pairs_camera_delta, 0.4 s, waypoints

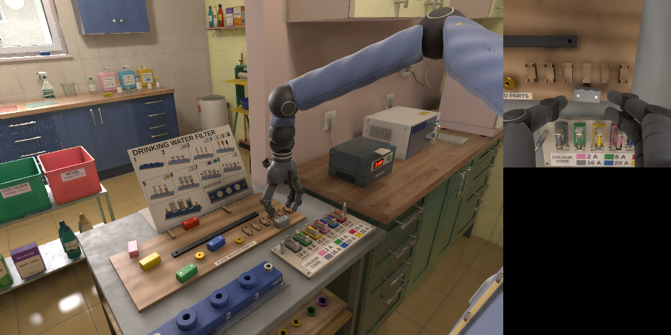R 100 135 989, 4 91 41, 80 -27 53, 62, tips 0 -44 176, 15 42 178, -15 41 178. Base. Camera 596, -4 -91 -41

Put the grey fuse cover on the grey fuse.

position x=+2 y=+33 z=+14 rotation rx=+0.5 ry=+1.3 rz=+0.5 grip=-1 thumb thumb_x=+0 thumb_y=+0 thumb_z=+0 index index_x=+0 index_y=+0 index_z=+0 middle middle_x=+0 middle_y=+0 middle_z=+0 | base forward=+0 left=+0 turn_left=+0.0
